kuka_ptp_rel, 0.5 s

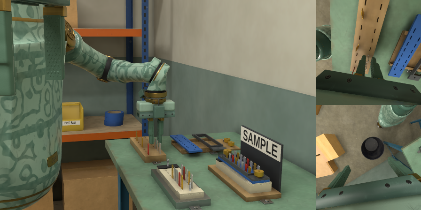R joints 19 136 -15 106 162 -94 29, 341 -482 337, 0 0 -100, 0 100 0, 110. L joints 31 67 -36 129 106 -116 21, 353 322 49, 0 0 -100, 92 40 0, 16. Torso joints 322. Base. Camera 528 -878 384, -14 97 -18, 99 14 1

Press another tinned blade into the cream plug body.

L: PTP_REL {A1 0.18, A2 0.10, A3 -0.06, A4 0.18, A5 0.26, A6 -0.12, A7 0.21}
L: GRIP(0.0)
